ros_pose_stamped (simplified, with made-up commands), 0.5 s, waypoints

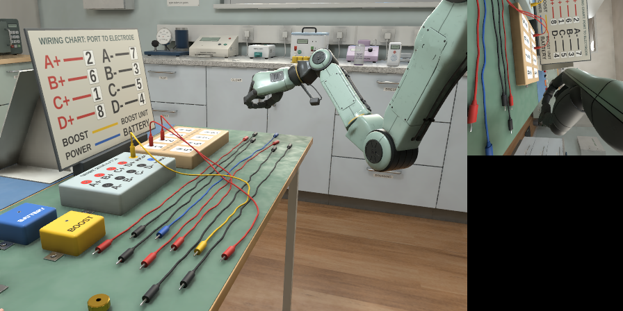R 593 -372 835, 52 -51 -69, 81 55 20, 0, tips 22 47 127, 27 60 129, 8 55 73, -13 53 66. Base. Camera 235 881 1084, 31 -90 -30, -94 -33 1
pose: {position: {x: 0.5931, y: -0.3718, z: 0.8354}, orientation: {x: 0.464, y: 0.792, z: -0.097, w: 0.385}}
gripper: {position: 0.0000}
thumb: {thumb_x: 0.0218, thumb_y: 0.0473, thumb_z: 0.1273}
index: {index_x: 0.0272, index_y: 0.0603, index_z: 0.1287}
middle: {middle_x: 0.0085, middle_y: 0.0547, middle_z: 0.0734}
ring: {ring_x: -0.0134, ring_y: 0.0526, ring_z: 0.0657}
base: {forward: 0.0000, left: 0.0000, turn_left: 0.000}

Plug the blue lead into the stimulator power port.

pose: {position: {x: 0.5511, y: -0.4316, z: 0.8147}, orientation: {x: 0.553, y: 0.700, z: -0.250, w: 0.376}}
gripper: {position: 0.0113}
thumb: {thumb_x: 0.0218, thumb_y: 0.0350, thumb_z: 0.1281}
index: {index_x: 0.0245, index_y: 0.0780, index_z: 0.1308}
middle: {middle_x: 0.0075, middle_y: 0.0529, middle_z: 0.0892}
ring: {ring_x: -0.0133, ring_y: 0.0487, ring_z: 0.0791}
base: {forward: 0.0001, left: 0.0002, turn_left: 0.000}
